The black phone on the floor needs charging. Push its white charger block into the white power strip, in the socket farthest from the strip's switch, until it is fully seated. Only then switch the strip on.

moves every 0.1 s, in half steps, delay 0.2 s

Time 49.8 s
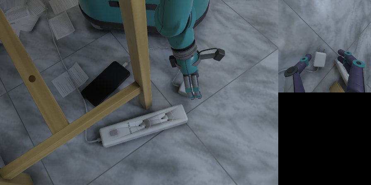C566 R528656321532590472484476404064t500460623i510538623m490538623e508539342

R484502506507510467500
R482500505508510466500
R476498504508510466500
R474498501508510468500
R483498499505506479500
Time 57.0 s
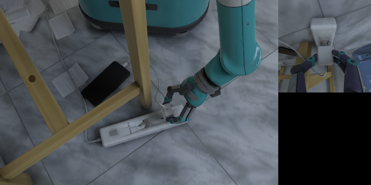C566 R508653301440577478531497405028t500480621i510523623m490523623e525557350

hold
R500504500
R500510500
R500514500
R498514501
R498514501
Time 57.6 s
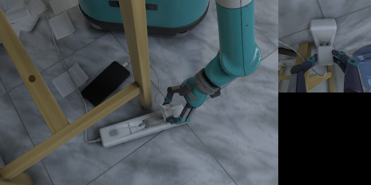C566 R508654301440577478531497405028t500480621i510523623m490523623e525558350

R498514501
R498516501
R498518501t500542469m500460477
R497518502t500543467i500461479m500461479
R497518502
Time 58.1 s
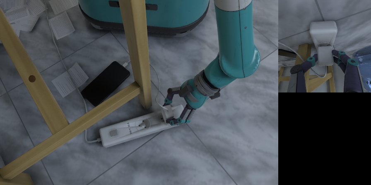C566 R508656301440577478531497405028t500480621i510523623m490523623e525561351

R497520502
hold
hold
R497514502
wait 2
R498510504t500526488i500478493m500478493
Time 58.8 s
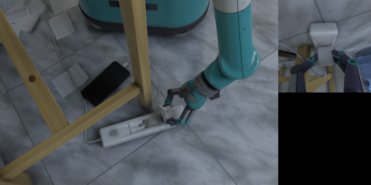C566 R508657301440577478531496405028t500480621i510523623m490523623e524563351

R498506504t500499500i500499500m500499500
Rt500498500i500501500m500501500
R498506501t500497500i500502500m500502500
R498504501t500497500i500502500m500502500
R501498502t500493501i500506500m500506500
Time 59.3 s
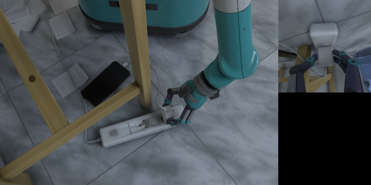C566 R508657301440577478531497405033t500477621i510525623m490525623e524562351

R516480506t500492501i500506500m500506500
R532460512
R543444514i500502500m500502500
R544438512496504501500t500498500
R520434494487514499500
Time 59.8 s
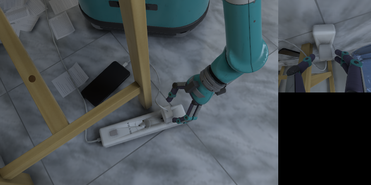C566 R513652303440577478531497405048t500469622i510531623m490531623e527557351

R489436473482520498500
R459452460478522500500
R440472454477522501500
R431490455477518498500
R426504458478516500500
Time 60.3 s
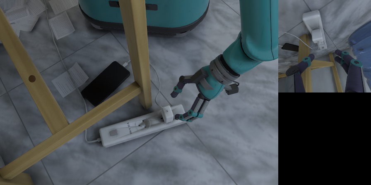C566 R513637299438574476519484403049t500468622i510531623m490531623e528544350

R425516464478514503500
R426526468478512503500
R427536474479510502500
R430544482479508502500
R437548492481506503500
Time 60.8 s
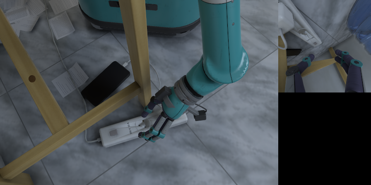C566 R493638288433569471504464407049t500468622i510531623m490531623e517550345

R446550498484502506500
R458544502487500506500
R471534503491498504500
R485518503
R496506501
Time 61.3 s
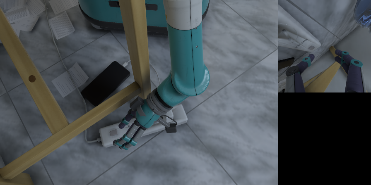C566 R476651285429561463501450414049t500468622i510531623m490531623e508564346

R500502500498500501500
R500500500
hold
R499500498
R489506495
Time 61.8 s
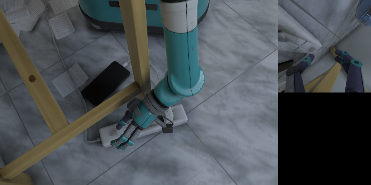C566 R475653285429560462502448415049t500468622i510531623m490531623e507567347

R482510491
R487512492
R495514496
R499512498
R500510500t500499501
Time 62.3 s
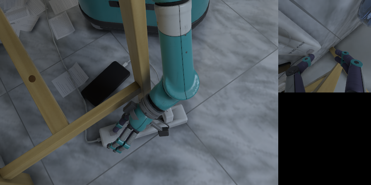C566 R472655284429560462502448414049t500468622i510531623m490531623e505571348

R501510502
R500506500t500496501
R499496498t500495501
R502482499t500494501
R522462497t500495501
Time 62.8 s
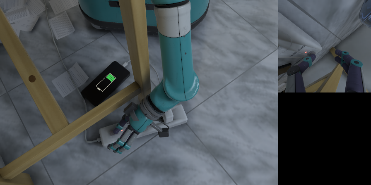C566 R472656284429560462502449414046t500471622i510531623m490531623e505574350

R547446495t500499500
R563434494t500501500
R572424493
R574420492
R568428493
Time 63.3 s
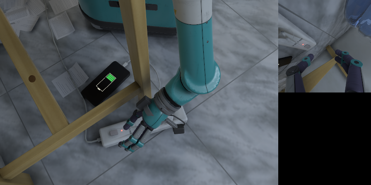C566 R483643283429559462503448415051t500466623i510531623m490531623e511561345

R541456497
R513484498
hold
hold
hold
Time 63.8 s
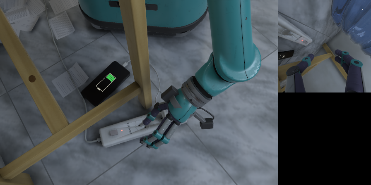C566 R495630281429560462502448415050t500467623i510531623m490531623e519549346

hold
hold
hold
hold
hold
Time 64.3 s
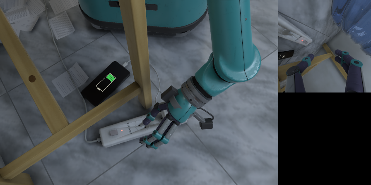C566 R495631281429560462502448415050t500467623i510531623m490531623e519549346

hold
hold
hold
hold
hold
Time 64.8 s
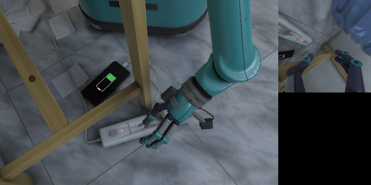C566 R495631281429560462502448415050t500467623i510531623m490531623e519549346

hold
hold
hold
hold
hold
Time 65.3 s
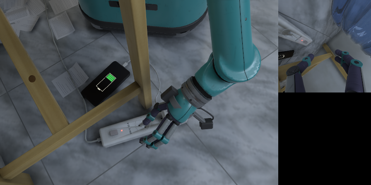C566 R495631281429560462502448415050t500467623i510531623m490531623e519549346

done
